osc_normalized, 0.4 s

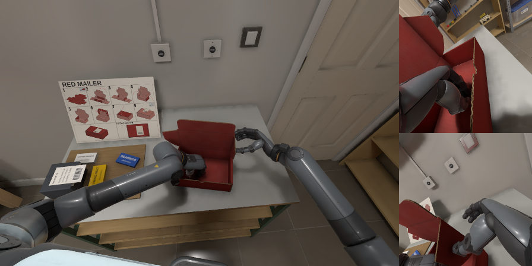R 568 -78 958, -4 94 -34, 100 5 1, 63, tips 18 5 124, 27 84 125, 6 84 125, -16 84 121. L 470 76 818, 0 0 -100, -50 86 0, 6, tips 17 -34 123, 24 -56 124, 6 -58 124, -14 -60 121. Base. Head 9 50. Camera 122 10 1516, 64 10 -76, 15 -99 0

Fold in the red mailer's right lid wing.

[0.010, 0.163, 0.061, 0.000, 0.000, 0.000, -0.17, -0.012, 0.058, 0.001, 0.001, -0.026, 0.000, 0.000, -0.024, 0.000, 0.000, -0.023, 0.000, 0.000, 0.000, 0.000, 0.000, 0.000, 0.000, 0.90, -0.001, 0.025, 0.009, 0.000, -0.007, -0.001, 0.000, 0.000, 0.000, 0.000, 0.000, 0.000, 0.000, 0.000, 0.000, 0.000, 0.000]
